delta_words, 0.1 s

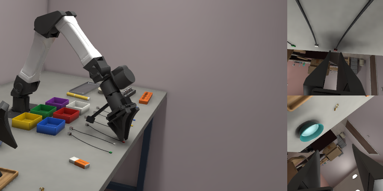R -258 374 731, 85 50 18, 10 -48 87, 75. L -12 469 1173, 55 74 -39, 58 0 82, 21. Camera 487, 3 26 97, 99 -12 0

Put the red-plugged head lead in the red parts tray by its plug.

L right 2 down 4 near 1 tipright 1
